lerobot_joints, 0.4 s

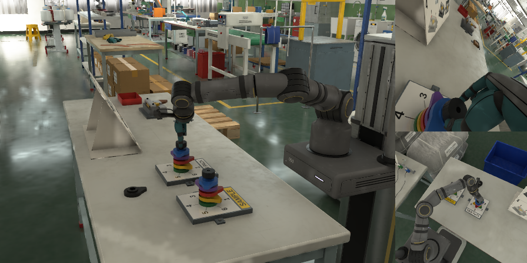R joints -28 64 -66 65 19 79 91, 545 -140 115, 1 0 -100, -39 -92 -1, 17, tips 12 19 104, 12 59 105, 6 37 53. Torso joints 512. Base. Camera 942 1053 585, -34 -88 -32, -93 36 0
{"j1.pos": -28.0, "j2.pos": 64.4, "j3.pos": -65.5, "j4.pos": 65.3, "j5.pos": 19.1, "j6.pos": 78.9, "j7.pos": 91.0, "grip.pos": 21, "thumb_x.pos": 12.2, "thumb_y.pos": 18.7, "thumb_z.pos": 104.0, "index_x.pos": 12.0, "index_y.pos": 59.2, "index_z.pos": 105.1, "middle_x.pos": 5.7, "middle_y.pos": 37.4, "middle_z.pos": 52.7, "t1.pos": 512.2, "forward.pos": 0.0, "left.pos": 0.0, "turn_left.pos": 0.0}

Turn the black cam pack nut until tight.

{"j1.pos": -19.9, "j2.pos": 69.3, "j3.pos": -64.6, "j4.pos": 50.9, "j5.pos": 22.4, "j6.pos": 93.8, "j7.pos": 103.6, "grip.pos": 2, "thumb_x.pos": 14.1, "thumb_y.pos": 35.9, "thumb_z.pos": 99.2, "index_x.pos": 15.7, "index_y.pos": 41.5, "index_z.pos": 100.4, "middle_x.pos": 5.7, "middle_y.pos": 37.4, "middle_z.pos": 52.7, "t1.pos": 512.3, "forward.pos": 0.1, "left.pos": 0.1, "turn_left.pos": 0.0}
